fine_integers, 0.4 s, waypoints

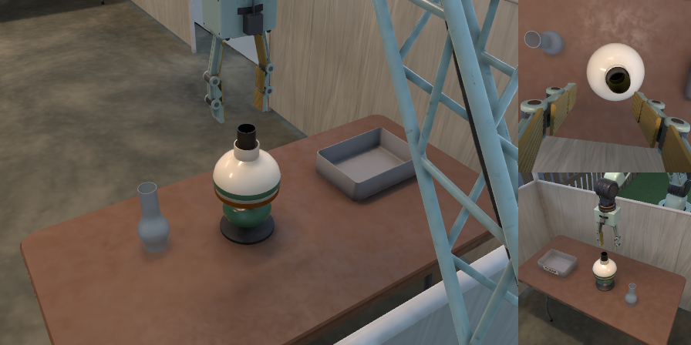R 872 -188 1107, -1 2 -100, 0 -100 -2, 88. Camera 69 253 1611, 68 -42 -60, -51 -86 1
87243,-18778,110691,-31256,-52,136,8791

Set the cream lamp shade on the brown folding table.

88674,-20962,110686,-31405,-36,-20,8791
